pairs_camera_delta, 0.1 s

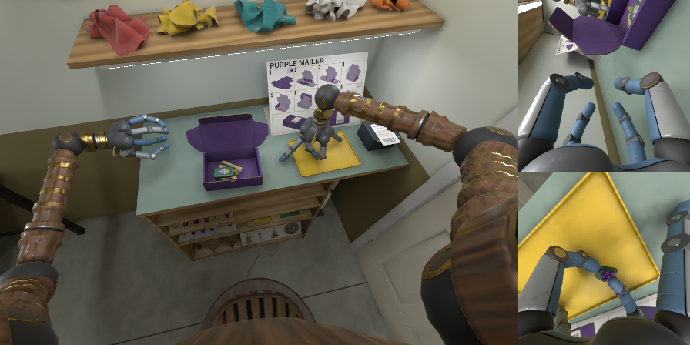R 223 -92 986, 0 54 84, -39 -78 50, 28, tips 0 -24 162, 139 0 163, 0 24 162, -143 0 161. L -361 -141 869, 86 -18 49, 24 97 -7, 58, tips 0 39 179, 39 0 179, 0 -38 179, -39 0 179. Base. Head -7 57. Camera 1645, 0 -54 -84

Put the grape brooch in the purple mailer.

R: position x=+0 y=+2 z=+2 rotation rx=-0.1 ry=+0.0 rz=+0.0 grip=-1 thumb thumb_x=+0 thumb_y=+0 thumb_z=-1 index index_x=+5 index_y=+0 index_z=-5 middle middle_x=+0 middle_y=-2 middle_z=-2 ring ring_x=-2 ring_y=+0 ring_z=-2 | L: position x=+0 y=+0 z=+0 grip=+1 thumb thumb_x=+0 thumb_y=+0 thumb_z=+0 index index_x=+0 index_y=+0 index_z=+0 middle middle_x=+0 middle_y=+0 middle_z=+0 ring ring_x=+0 ring_y=+0 ring_z=+0 | base forward=+0 left=+0 turn_left=+0.0
